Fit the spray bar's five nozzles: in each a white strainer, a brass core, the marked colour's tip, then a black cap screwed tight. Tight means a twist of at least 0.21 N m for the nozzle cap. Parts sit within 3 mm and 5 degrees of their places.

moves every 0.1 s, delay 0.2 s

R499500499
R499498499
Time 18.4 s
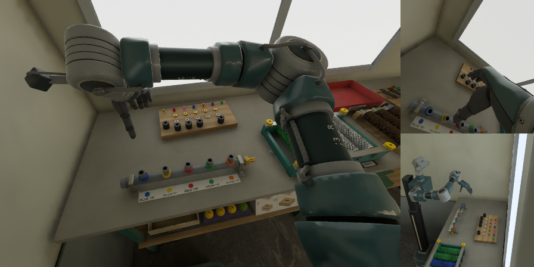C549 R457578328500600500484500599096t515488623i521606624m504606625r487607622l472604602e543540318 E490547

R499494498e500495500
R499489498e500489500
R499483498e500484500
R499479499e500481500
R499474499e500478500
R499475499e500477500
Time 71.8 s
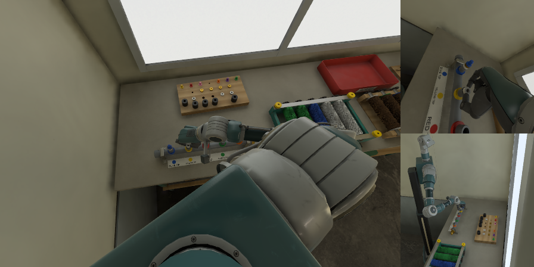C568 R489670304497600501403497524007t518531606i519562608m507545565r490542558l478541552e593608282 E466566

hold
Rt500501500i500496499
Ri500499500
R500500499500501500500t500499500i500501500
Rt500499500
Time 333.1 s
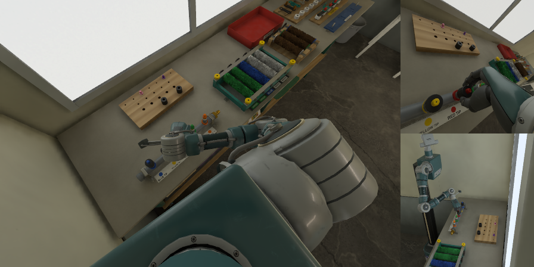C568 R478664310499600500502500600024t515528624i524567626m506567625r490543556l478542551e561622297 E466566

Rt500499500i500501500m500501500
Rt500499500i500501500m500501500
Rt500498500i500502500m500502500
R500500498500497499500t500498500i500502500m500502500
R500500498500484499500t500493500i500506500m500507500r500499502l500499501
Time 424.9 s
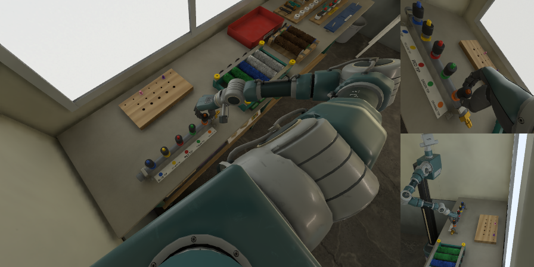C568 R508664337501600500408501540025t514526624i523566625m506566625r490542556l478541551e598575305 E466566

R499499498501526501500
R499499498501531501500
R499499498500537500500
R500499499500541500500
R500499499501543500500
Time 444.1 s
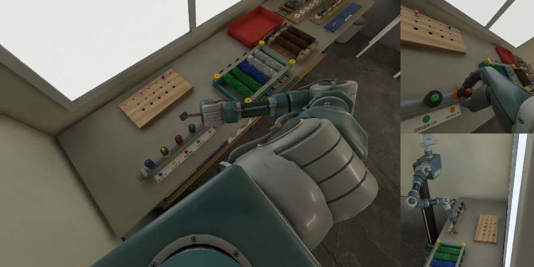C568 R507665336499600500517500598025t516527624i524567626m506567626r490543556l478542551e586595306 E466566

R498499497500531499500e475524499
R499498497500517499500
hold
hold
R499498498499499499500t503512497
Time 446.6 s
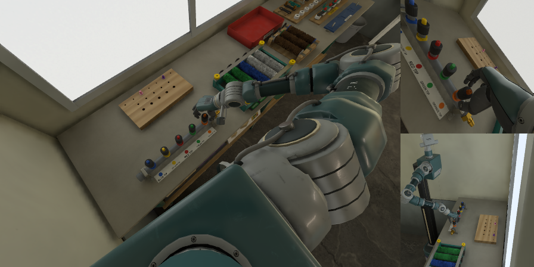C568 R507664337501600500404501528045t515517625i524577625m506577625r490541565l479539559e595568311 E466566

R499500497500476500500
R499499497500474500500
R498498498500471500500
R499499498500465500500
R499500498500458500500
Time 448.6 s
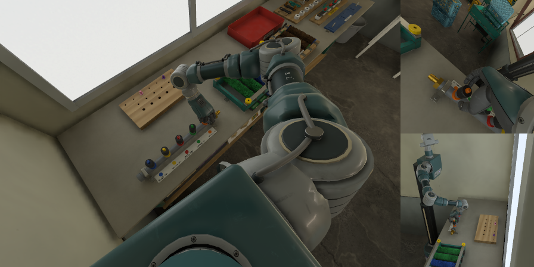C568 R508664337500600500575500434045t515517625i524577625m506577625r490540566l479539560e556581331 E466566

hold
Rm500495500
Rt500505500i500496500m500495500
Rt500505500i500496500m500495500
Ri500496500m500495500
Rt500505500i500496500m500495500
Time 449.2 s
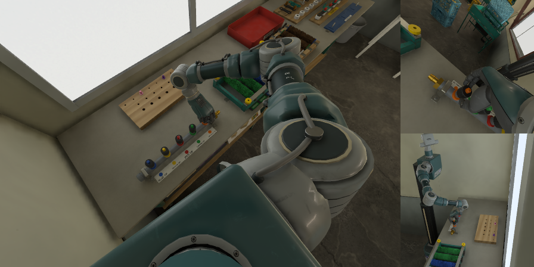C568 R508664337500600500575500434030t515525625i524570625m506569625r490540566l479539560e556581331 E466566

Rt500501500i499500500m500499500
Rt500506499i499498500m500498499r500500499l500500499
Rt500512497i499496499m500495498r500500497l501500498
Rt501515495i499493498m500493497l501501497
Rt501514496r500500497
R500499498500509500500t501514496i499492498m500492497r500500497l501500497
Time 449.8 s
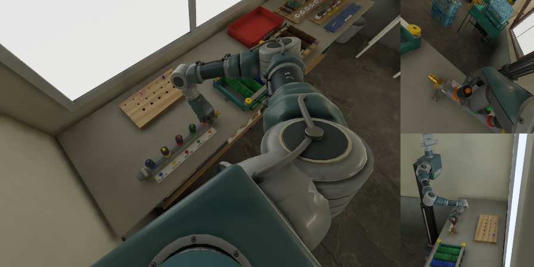C568 R508664337500600500575500434025t515528624i524568625m506567625r490540564l479539558e556581331 E466566

R500499498500524500500r500500497l500500498
R500499498500538500500r500500497l500500498
R500499498500547501500t501515496i499493499r500500497l500500498e522499493
R500499498500552501500
R500499498500554500500r500501498l500501498
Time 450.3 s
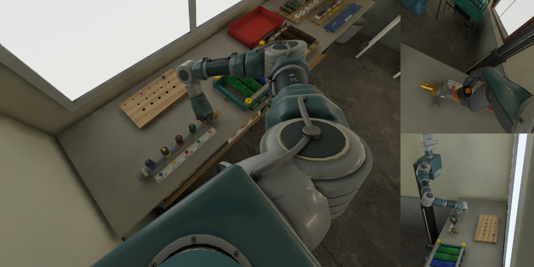C568 R508665337500600500525500403024t515528624i524568625m506566625r491540559l479539554e562581329 E466566

R500499498500554500500
R499499498501554501500e537489485
R499499498501553501500t502515496r499501499l500501499
R499499498501553501500
R499498498500548501500
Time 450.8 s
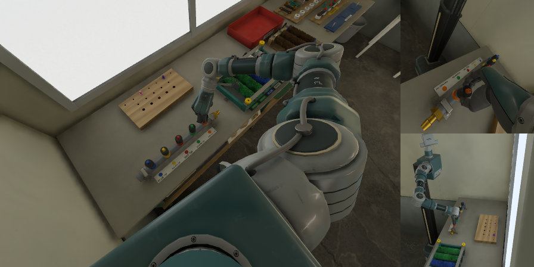C568 R508664337501600500440501420024t515527624i524567625m506566625r490541557l479541552e580577322 E466566

R499498498500541501500r500501499l500501499
R499499498500534501500
R499498498501529501500
R498498498501524501500
R498499498500521500500
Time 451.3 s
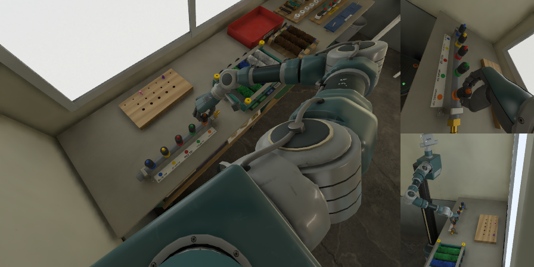C568 R508665337500600500402500480024t515527624i524567625m506566625r490542556l478542551e591570314 E466566

R498498498500519500500
R498498498501518500500
R498498498501517500500
R498498497500517500500
R498498497500517500500t503516496m499493498r500501500
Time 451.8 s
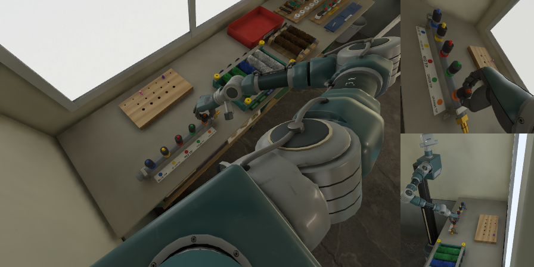C568 R508665337500600500402500518024t515527624i524567625m506566625r490542556l478542551e594568312 E466566

R498498497500517500500
R498498497501517500500
R498498498501518500500
R498498498501519500500
R498498498500520500500
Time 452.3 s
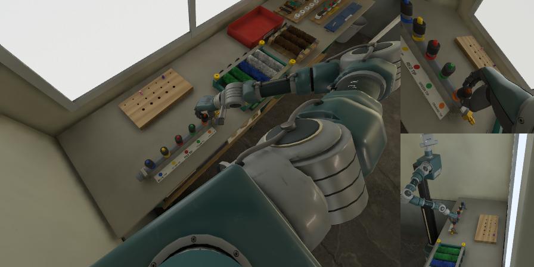C568 R507665336500600500411500546024t514527625i524567625m505566625r490543556l478542551e596569310 E466566

R498499498500523500500t505516495e498506500
R498498498501526500500
R498498498501531500500
R498498498501536500500
R498498498500540500500
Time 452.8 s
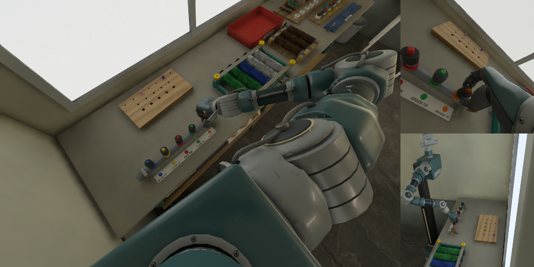C568 R507665336500600499440500580024t515528624i524567625m505566626r490543556l478542551e594575309 E466566

R498498498500543500500
R498499498500546499500
R499499498500548499500
R499498498500545499500e470536500
R499499498500538499500
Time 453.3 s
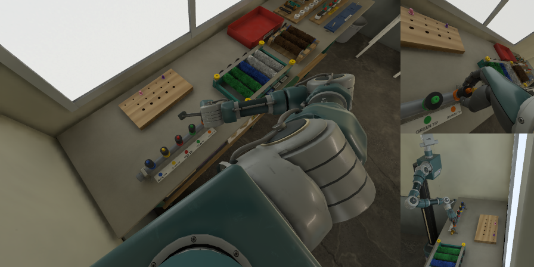C568 R507665336499600499515501599024t515528624i524567626m505567626r490543556l478542551e584593309 E466566

R499499498500526499500t503514497i499492498
R499498498500512499500
hold
hold
Rt502510497i499494498m500494498
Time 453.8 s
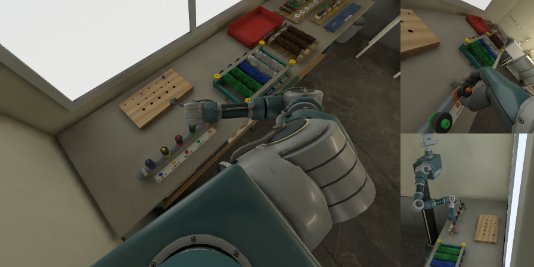C568 R507665336499600500551501586024t516528625i524568626m505567626r490543556l478542551e576602309 E466566

R499499498500499499500t500503499i500498499m500498499
Rt500499500i500501500m500501500
Rt500499500i500501500m500501500
R500499498500499500500t500498500i500502500m500502500
R500499499500496500500t500497500i500502500m500502500
R500499499500484499500t500493500i500506500m500505500r500499502l500499501
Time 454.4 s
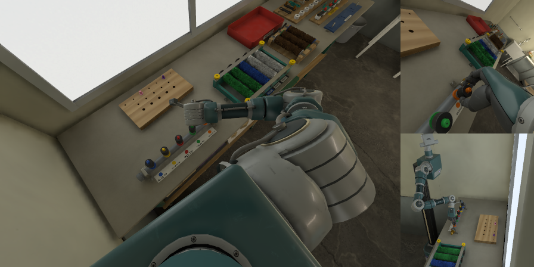C568 R507665336499600500550500587028t515527625i524570626m505569626r490543556l478542551e577602309 E466566

R500499499500470499500t500491500i500507500m501508499l501498503
R501499499500457499500i500505500m501507499r500498506l501498506e531462503
R501499499500449500500m501503500r500499504l500499504
R500499499500446500500
R500499499500447500500m500499500r500500502l500500502
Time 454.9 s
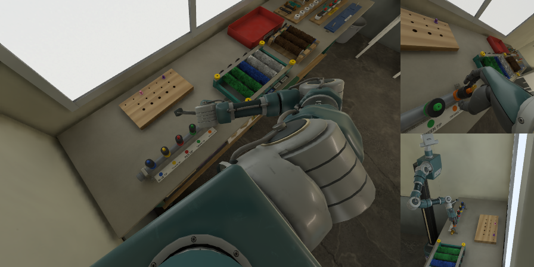C568 R507665337500600500483501599045t515517624i524577626m506578625r490541561l478540556e588588310 E466566

R500499499500451500500
R500499499500456500500r500500502
R500500499500463500500i499499500r500500502l500500502
R500500500500469500500
R500499500500473501500r500500502
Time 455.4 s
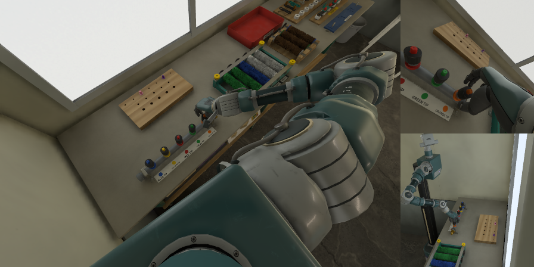C568 R507665336501600500417501556045t515517624i524577626m506577625r490541564l478540559e596572310 E466566

R500499500500476501500l501499501
R500499499500479500500r500499501e494489509
R500500498500480500500
R500500499501480500500
R499500498500479500500
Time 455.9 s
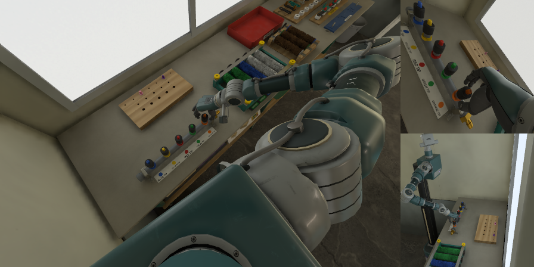C568 R508665337500600500402500518045t515517624i523576626m506577625r490540566l479539560e594566313 E466566

R499499497500477499500
R499499497500474500500
R499499497500469500500
R498499498500462500500
R498500498500455500500
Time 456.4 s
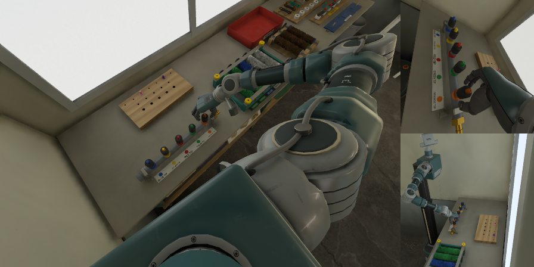C568 R508665337500600500405500470045t515517624i523576626m506577625r490540566l479539560e590569316 E466566

R499500499500449500500e470513519
R500500499500446499500
R499499499501446499500
R500500498501446499500
R500500498500445499500e463507515
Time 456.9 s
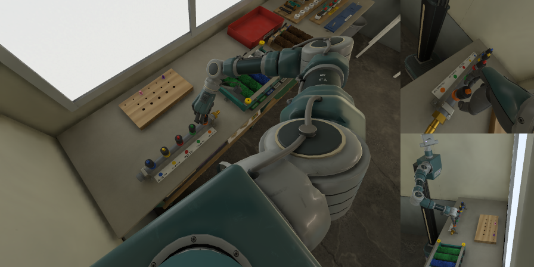C568 R507665337499600500459500409045t515517624i523576626m506577625r490540566l479539560e575576325 E466566

R500500499500445499500
R500500500501446499500
R500500499501451499500e474498509
R501500499501459499500
R500499499501472499500e485494506
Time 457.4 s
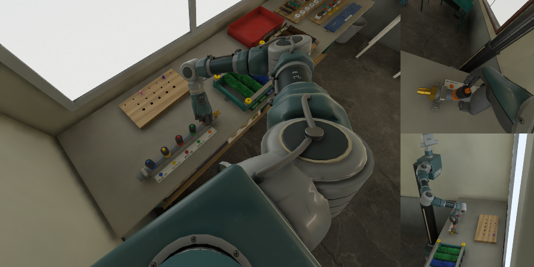C568 R508664337499600499559500419045t515517624i523576626m506577625r490540566l479539560e558578331 E466566

R500500499
R500500499501497500500
hold
hold
Rt500505500i500495500m500495500
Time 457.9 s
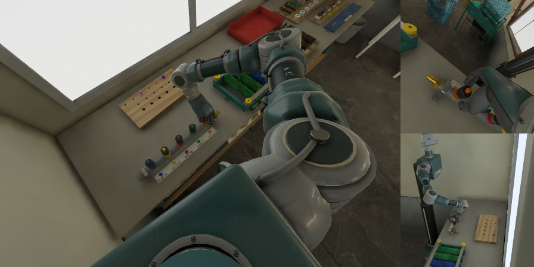C568 R508665337500600500572500431045t515517624i523576626m506577625r490540566l479539560e555577333 E466566

hold
Rt500505500i500494500m500495500
Rt500505500i500494500m500495500
Ri500494500m500495500
Rt500504500i500494500m500495500
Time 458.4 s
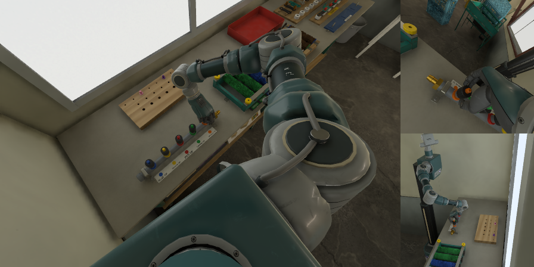C568 R508665337500600500572500431033t515522625i523570626m506571625r490540566l479539560e555577333 E466566

Rt500505500i500499500m500495500
Rt499500500m500495500
Rt500506499i500495499m500498499
Rt501515496i499489497m500494497r500500498l500500498
Rt502521494i499487497m500491496r500500497l501500497
Rt502518495i499489497m500492497
R500499499500508500500t502518495i498488497m500491497r500500497l501501497
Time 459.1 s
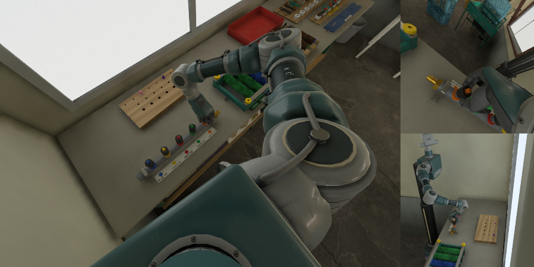C568 R508665337500600500572500431025t515527624i524566626m506566625r490540564l479539558e555577333 E466566

R500499499500523500500r500500497
R500499499500537500500l500500497
R500499499500547500500t503519494i498487496m499490496r500500497l500500498
R500499499500552500500t503518495i498488497m499491497l500500498e529498490
R500499499500554501500t504521494i498487496m499490496r500501497l500501498
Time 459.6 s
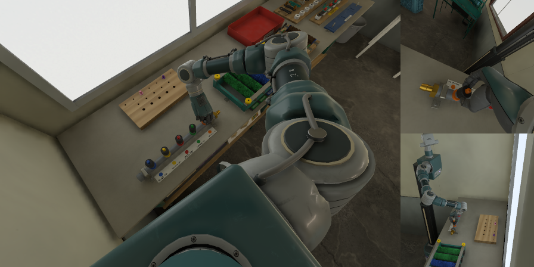C568 R508665337500600500531500405024t514527624i524566626m506566625r491540560l479539554e561578331 E466566

R500499498501554501500t504524493i498486496m500489496l500501498
R500499498501554501500t504526491i498484495m500488495e539490483
R500499498500554501500r499501499l500501499
R501499498500553501500
R501498497500549501500t505526491r499501499l500501499
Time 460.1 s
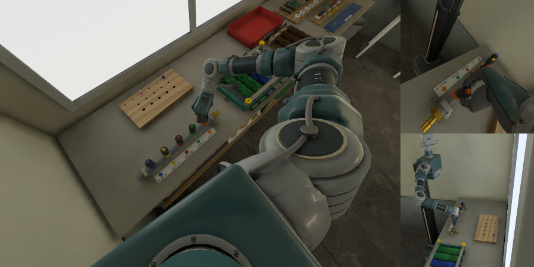C568 R508665337500600500438500422024t514527624i525565626m506565625r491541557l479541552e579574323 E466566

R500498497500542501500
R500498497500534500500
R500498496500527500500r500502499
R500498496501522500500
R500498496501519500500e506491497
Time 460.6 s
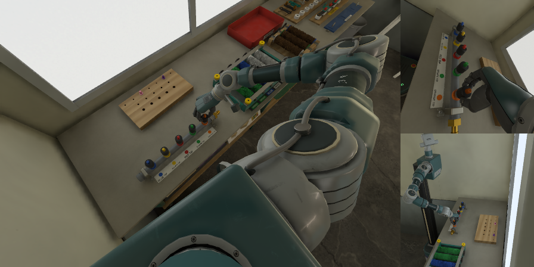C568 R508665337500600500401500487023t514527624i525566626m506565625r490542556l478542551e591568315 E466566

R500498496500517500500e504493498
R499498496500516500500e502495499
R499498496500515500500
R499498495501515500500
R499498495501515500500t506526491
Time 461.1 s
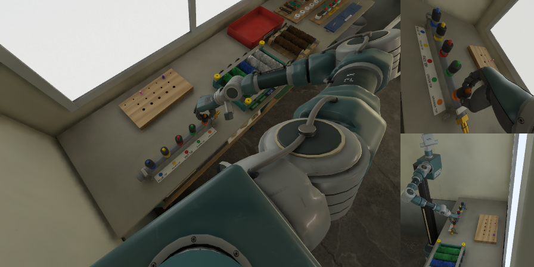C568 R508665337501600499401501515023t514527624i525566626m506565625r490543556l478542551e593565314 E466566

R499498495500515500500
R499498495500515500500
R499498495500515500500
R499498495501516500500
R498498495501518500500
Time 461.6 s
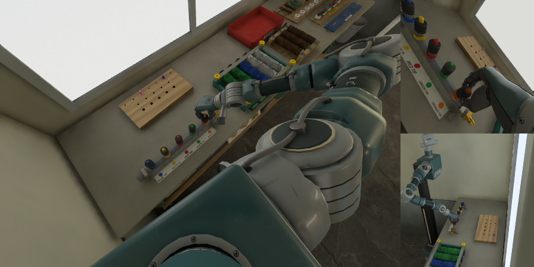C568 R508665337500600499411501545023t515527624i525566626m506565625r490543556l478542551e595567311 E466566

R498498495500521500500
R498498495500523500500
R498498495500525500500t507526491i497483494
R498498496501526500500
R498498496501526500500
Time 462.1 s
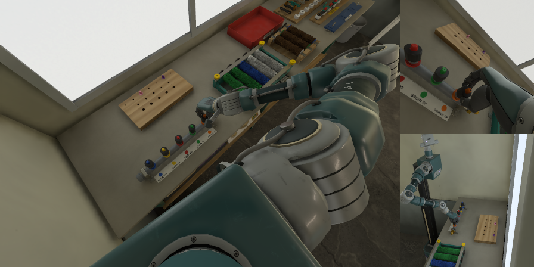C568 R508665337500600499433501574023t514527624i525566626m506565625r490543556l478542551e594572310 E466566

R498498496500527500500
R499498496500527500500t510526491
R499498497500527500500
R499498497500526500500
R500498497500526500500t513526491m499486494e486517504
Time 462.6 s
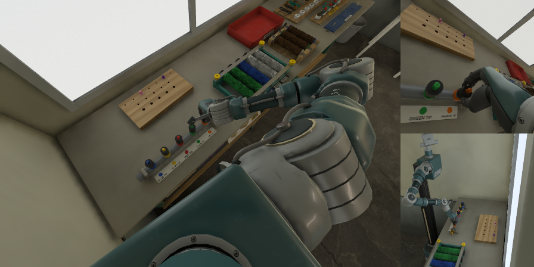C568 R508665336500600500475500597023t512528624i525564626m507566625r490543556l478542551e590581311 E466566

R500498497500521499500
hold
Rt515525491
hold
hold
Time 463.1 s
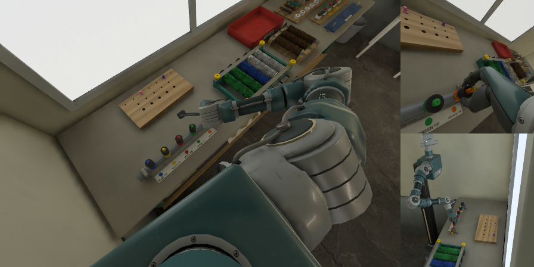C568 R508665336500600499502501600022t512528624i526564625m506567626r490543556l478542551e586587312 E466566

R500498497500509500500t516525491i495484495m499485494
R500498497500516500500
R501498497500512499500
hold
R501498496500502499500
hold
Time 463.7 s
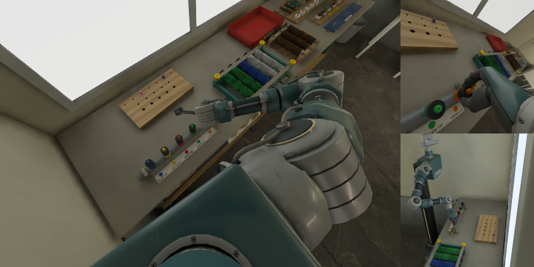C568 R508665336499600499516501599023t512528624i524564626m506567626r490543556l478542551e584590312 E466566

hold
R501499497500502499500t512519494i497488496m499488495
Rt504507499i499496499m500496499
R502498497500502499500t500499500i500501500m500501500
Ri500501500m500501500
Rt501498500i499502500m500501500
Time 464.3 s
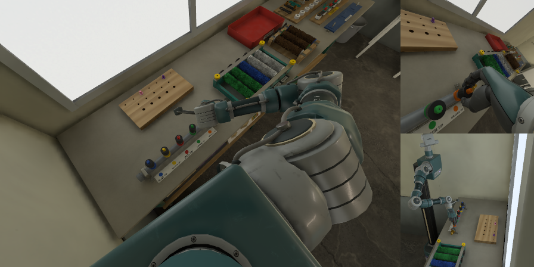C568 R508665337499600500517500599026t511527624i525566626m506569626r490543556l478542551e583590313 E466566

Rt501498500i499502500m500502500
Rt501494500i499506499m500505499r500499501l500499501
R499498498t502490500i499511498m500509499r500499502
R499492498t502486500i499516498m500513499r500498506l501498505
R499485498500499500500t502484500i499516500m500516500r500499504l501499504
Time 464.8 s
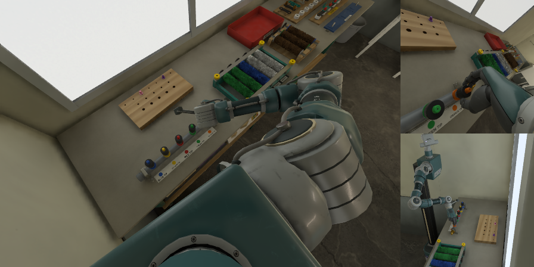C568 R508664336500600499518501598042t513519624i524576625m506576625r490542557l478541552e583590313 E466566

R499476498t501483500i500516500m500517500r500497504l501498504
R498470499t501482500i500515500m500518500r500499505l500500504
R491467500t500482499i500512500m500517500l500500504
R482468501t500487499i500509500e490496510
R472473503r500500502
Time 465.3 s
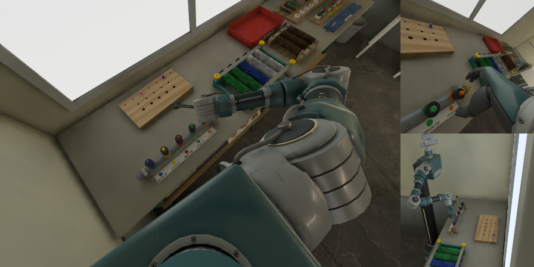C568 R506652337500600500517500598090t515494624i524599625m506601626r490540564l478539558e584586315 E466566

R466479504i500505499r500500501
R464484504i500503499
R467488504
R476491502
R484494501
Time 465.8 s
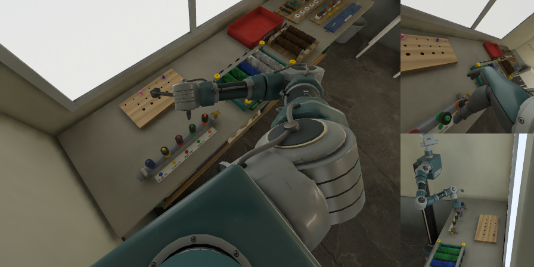C568 R490641339500600499517501599096t515488623i524606624m506606626r490540566l478539559e569592321 E466566

R492496500
hold
hold
hold
hold
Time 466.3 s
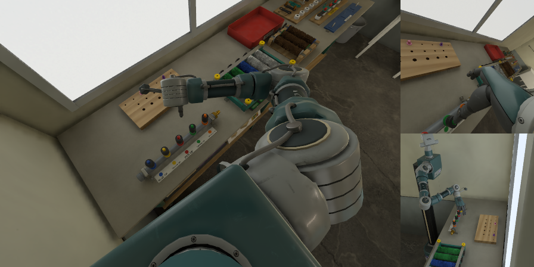C568 R486640340500600499517500599096t515488623i524606624m506606626r490540566l478539559e565594322 E466566

hold
hold
hold
hold
hold
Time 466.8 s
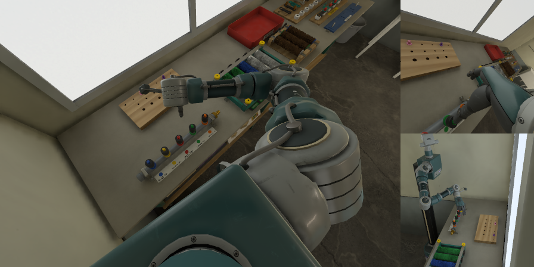C568 R486640340500600500517500599096t515488623i524606624m506606626r490540566l478539559e565594322 E466566

done
